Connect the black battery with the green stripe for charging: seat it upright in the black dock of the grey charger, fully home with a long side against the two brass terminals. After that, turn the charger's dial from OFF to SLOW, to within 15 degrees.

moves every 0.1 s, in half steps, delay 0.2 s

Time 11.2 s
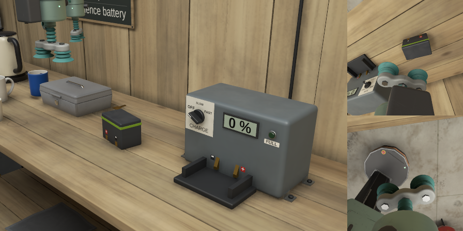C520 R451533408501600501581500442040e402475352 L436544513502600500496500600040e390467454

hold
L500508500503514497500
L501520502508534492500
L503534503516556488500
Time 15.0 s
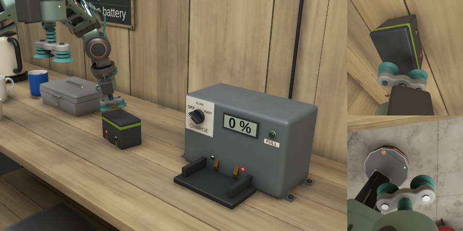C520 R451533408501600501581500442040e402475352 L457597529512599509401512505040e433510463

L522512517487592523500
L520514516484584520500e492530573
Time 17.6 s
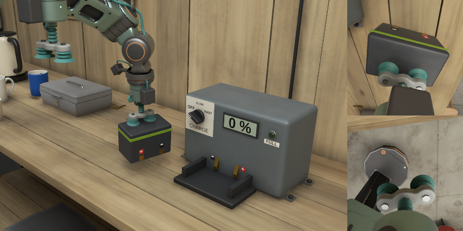C520 R452533409500600501581500442040e402475352 L481592480502600505430505429000e425497444

L539480430499420487500
L543478435498420485500
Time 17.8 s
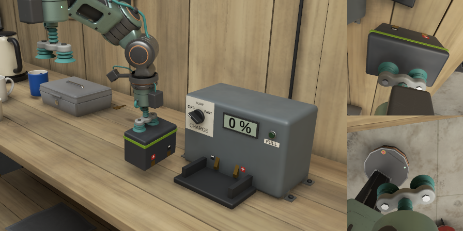C520 R452533409500600501581500442040e402475352 L484591475503600507448508415000e424496442

L549480443496420484500
L553482451496420484500
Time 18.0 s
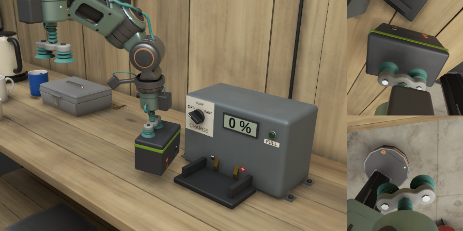C520 R452533408500600501581500442040e402475352 L489591468505599509476510403000e424496440

L556482456497420482500
L560480459497422481500
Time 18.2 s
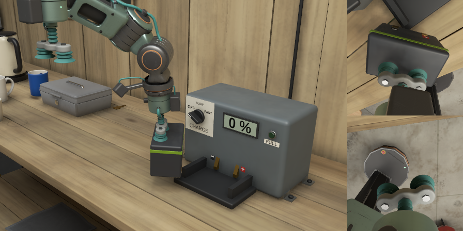C520 R452533408500600501581500442040e402475352 L495591462507599510507509401000e425497441

L558480462497426482500
L555480468496434484500
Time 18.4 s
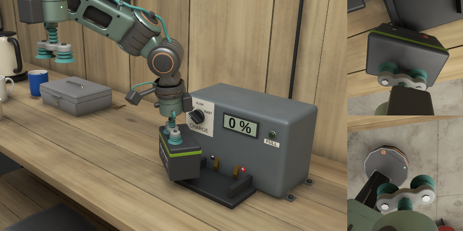C520 R452533409500600501581500442040e402475352 L502590458509599512537507407000e427500442

L543482475498448485500
L528482481499464487500
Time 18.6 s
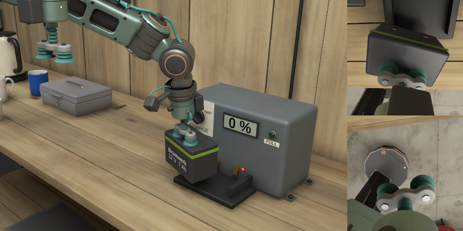C520 R452533408500600501581500442040e402475352 L510590454511599513564503423000e429504443

L512482489500482492500
hold
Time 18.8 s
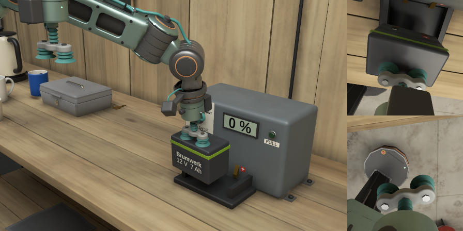C520 R452533409500600501581500442040e402475352 L513590452512598513571501430000e431506443

hold
L494484498503500497500
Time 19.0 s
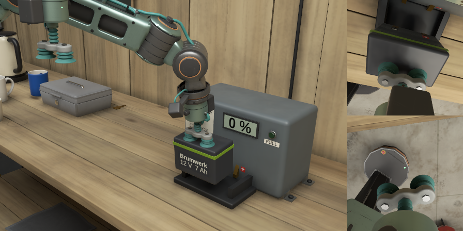C520 R452533408500600501581500442040e402475352 L513590452513598513573500432000e431507443

L498486499
L512492508507502496500
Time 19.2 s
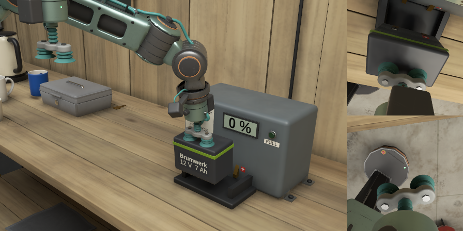C520 R452533409500600501581500442040e402475352 L513590452513598513573500432000e431507443

L524498517510502494500
L523512521508500494500
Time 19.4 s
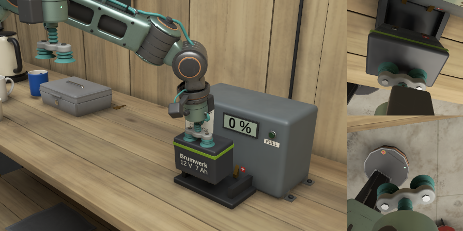C520 R452533408500600501581500442040e402475352 L515590453513598514573500431000e432508443

L517520519505500495500
L514520518
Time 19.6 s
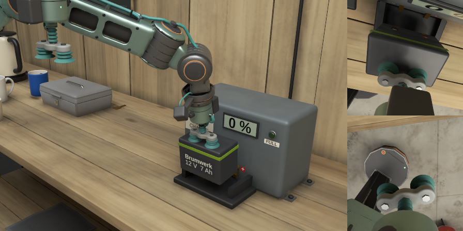C520 R452533408500600501581500442040e402475352 L518594456514598517573501431000e434512444

L514512518
L515500519
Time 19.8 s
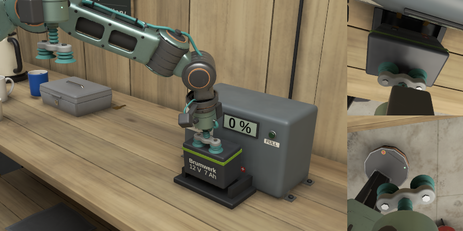C520 R452533409500600501581500442040e402475352 L520597458514598517573501431000e436517445

L515492519
L515488519
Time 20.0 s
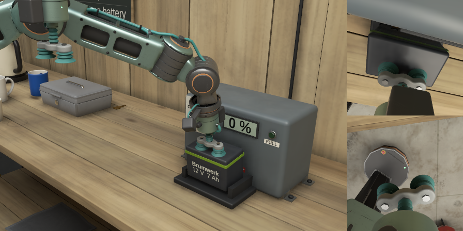C520 R452533409500600501581500442040e402475352 L522600460514598517573501431000e437521447

L514488518
L509494511
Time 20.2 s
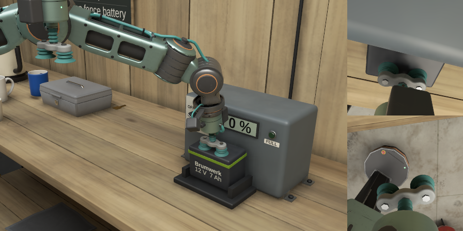C520 R452533408500600501581500442040e402475352 L524600462514598516573501431000e439524449

L505496505
L499494502
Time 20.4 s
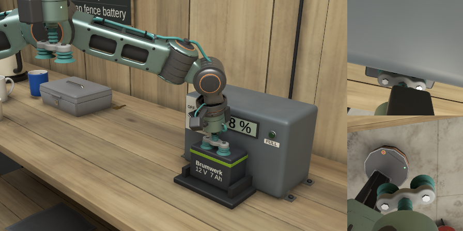C520 R452533408500600501581500442040e402475352 L525601463514598516572501431000e439526450

R496498499 L499490502
hold
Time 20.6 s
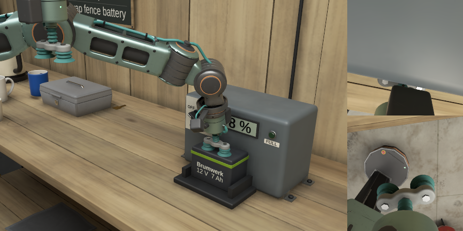C520 R451533408501600501581500442040e402475352 L525601463514598516572501431000e439527451

hold
L501502502502500499530
hold
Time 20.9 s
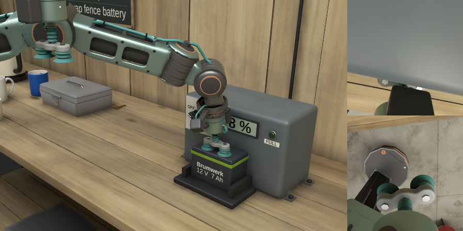C520 R451533408500600501581500442040e402475352 L525601463514598516572501431000e439527450

hold
hold
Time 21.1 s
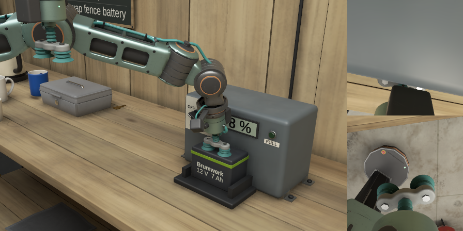C520 R451533408501600501581500442040e402475352 L525601463514598516572501431000e440528451

hold
L497504497500500500500
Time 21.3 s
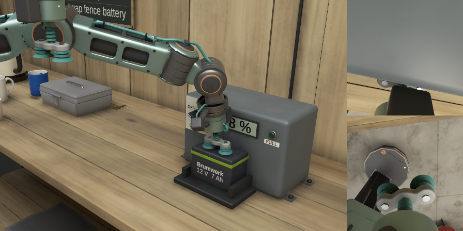C520 R451533409501600501581500442040e402475352 L526601464515597517573501431040e440528451

hold
L498502499
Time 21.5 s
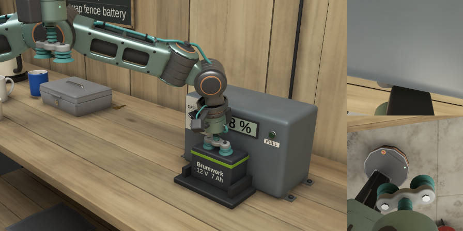C520 R451533408501600501581500442040e402475352 L526601464515597517573501431040e440528450

L498492501502498499500
L498472501504494493500
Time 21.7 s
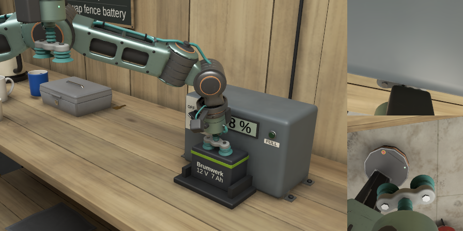C520 R451533408501600501581500442040e402475352 L526601464515597517573501431040e440527450

L493464502511486484500
L484470506518478474500
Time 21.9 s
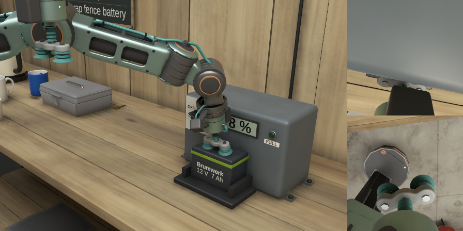C520 R451533408501600501581500442040e402475352 L525598464518596520575499434040e439524449

L476480510521472462500
L475484514523468457500e468452429
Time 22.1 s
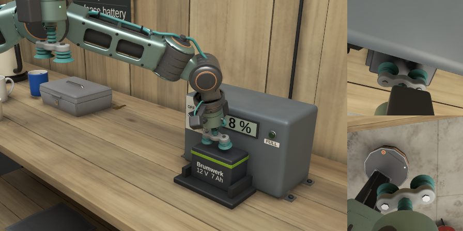C520 R451533408501600501581500442040e402475352 L523595465527592529580495441040e436518444

L474488518521468454500e472468436
L474490518520470450500e479476463
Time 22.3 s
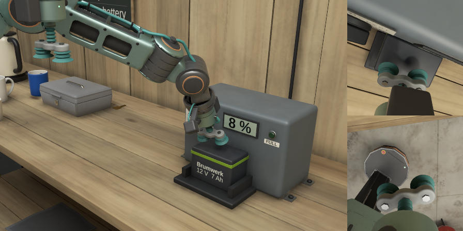C520 R451533408501600501581500442040e402475352 L521594466535586537584488448040e433512437

L475492516519472449500e489484488
L474492518517474447500e498494501
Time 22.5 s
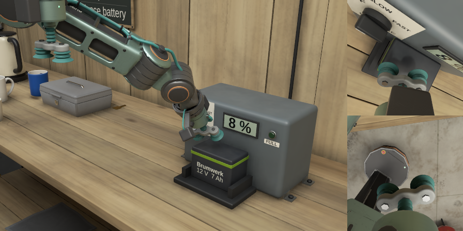C520 R451533408501600501581500442040e402475352 L518593468546575548586475456040e430509433

L474492518515476446500e506506510
L472492517514480444500e514520518
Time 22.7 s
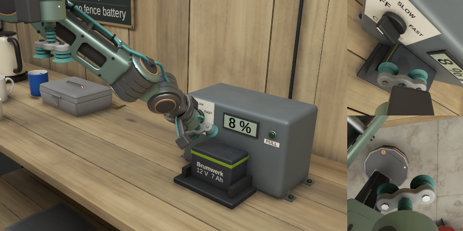C520 R451533408501600501581500442040e402475352 L515592470554562557584461463040e430508433

L472492517514482442500e519534514
L474492518512484441500e524548511
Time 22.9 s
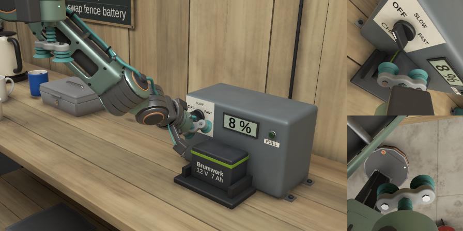C520 R451533408501600501581500442040e402475352 L512591473563543565574442467040e431510435

L477494516512488443500e524560496
L477494516509492444500
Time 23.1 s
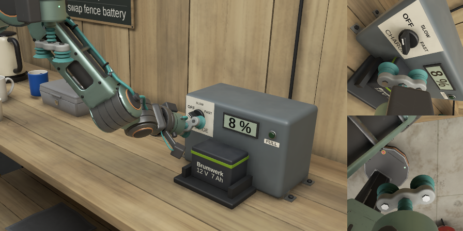C520 R451533408501600501581500442040e402475352 L509590474567526570562429468040e434514436

L480494513510496451500
L485496510507498460500
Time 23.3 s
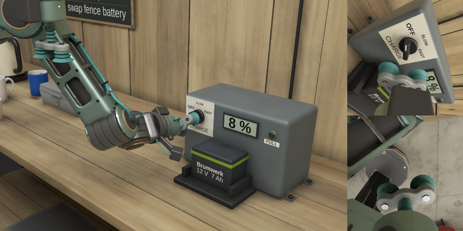C520 R451533408501600501581500442040e402475352 L507589476568514572551421467040e436521435

L490500507505498474500
hold
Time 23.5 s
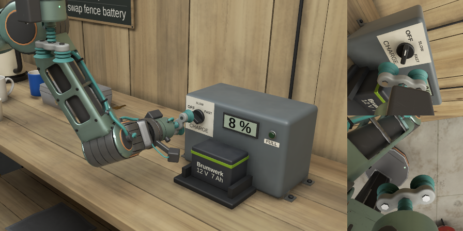C520 R451533408501600501581500442040e402475352 L505589477569502572539415465040e437526433

hold
L500500500500500500500
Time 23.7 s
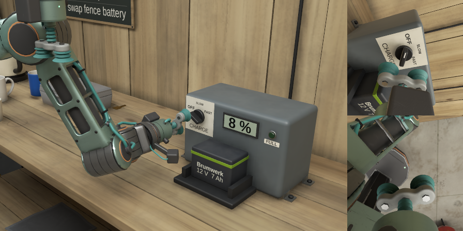C520 R451533408501600501581500442040e402475352 L505589477569498572535414464040e438529432

hold
L506500508
L519502522498500501500
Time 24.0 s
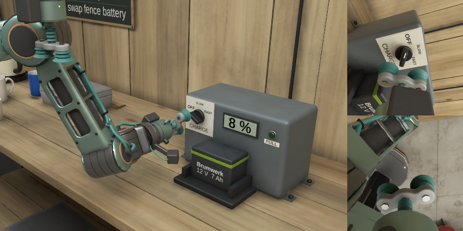C520 R451533408501600501581500442040e402475352 L505589477569498572535413464040e438529432

L527502529
L527502529
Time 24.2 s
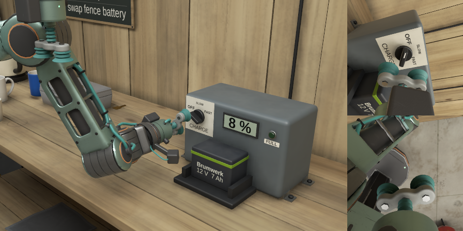C520 R451533408501600501581500442040e402475352 L506589478569499572535413464040e438529434

L524502525
L519498520
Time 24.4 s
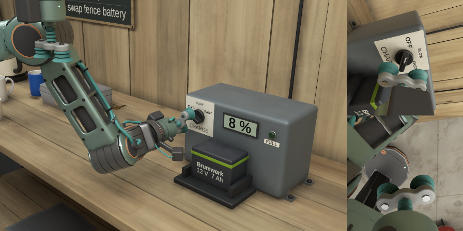C520 R451533408501600501581500442040e402475352 L510589482569500572536413465040e439530436

L513498514509498511500
L505500505525498528500
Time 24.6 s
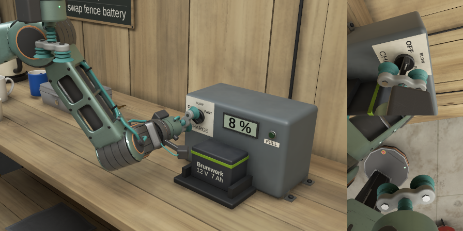C520 R451533408501600501581500442040e402475352 L512589484569499572536413465040e439531438

L501500502541500545500
L501500502551500556500
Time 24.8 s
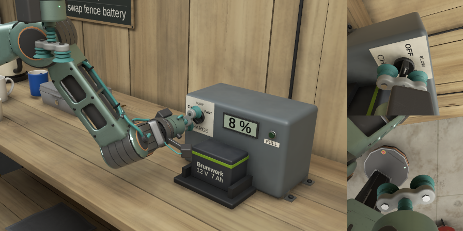C520 R451533408501600501581500442040e402475352 L513589485569500573544420458040e439531437

L502500501555500561500
L502500501557500562500e498500491
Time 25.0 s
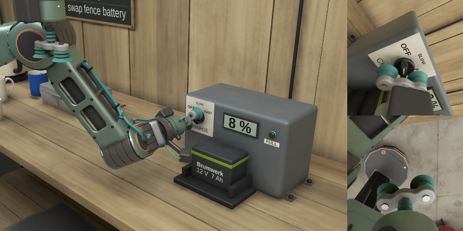C520 R451533408501600501581500442040e402475352 L513589485569500573554434448040e439531434

L502500501557500562500e500500500
L501500502557498562500e501500504
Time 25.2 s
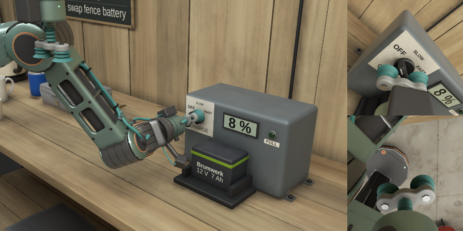C520 R451533408501600501581500442040e402475352 L513589485569500572566460437040e438531433

L499500502554498559500
L501500502549500553500e501498504
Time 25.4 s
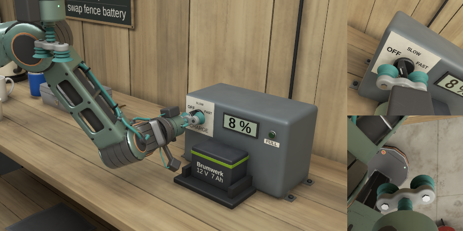C520 R451533408501600501581500442040e402475352 L513589485569500573573498431040e438531433

L501500502541500545500
L501500502531500532500
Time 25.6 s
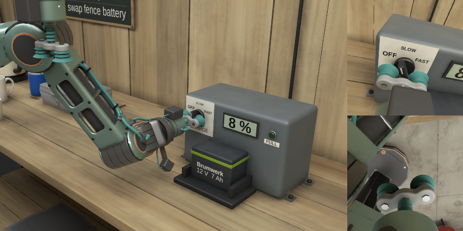C520 R451533408501600501581500442040e402475352 L513589485569500573571519433040e438531433

L499500502519500520500
hold
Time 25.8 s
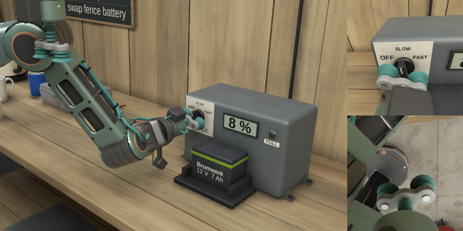C520 R451533408501600501581500442040e402475352 L513589485569500573566541437040e438531432

hold
hold
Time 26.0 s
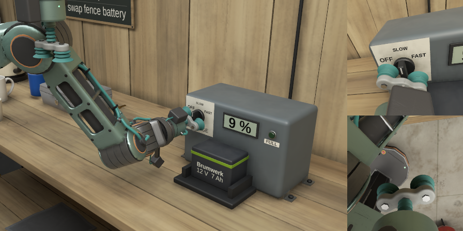C520 R451533408501600501581500442040e402475352 L513589485569500573565546439040e438531432

L487500486
L471498471e495482496
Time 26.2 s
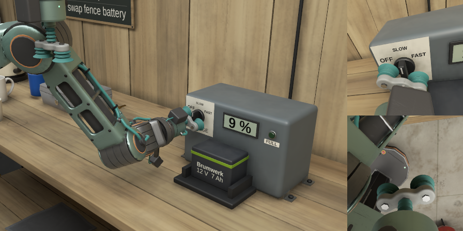C520 R451533408501600501581500442040e402475352 L513589485569500573565546439040e438531432

L457492463489504503500e491452510
L452482466478508504500e482424514
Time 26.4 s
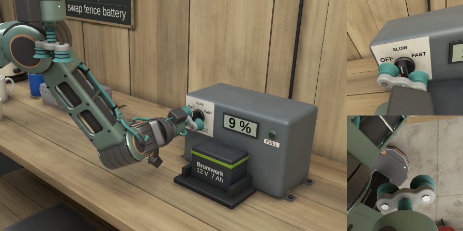C520 R451533408501600501581500442040e402475352 L511589483569500573564546439040e437530431

L456472479467510505500
L464466494459512507500
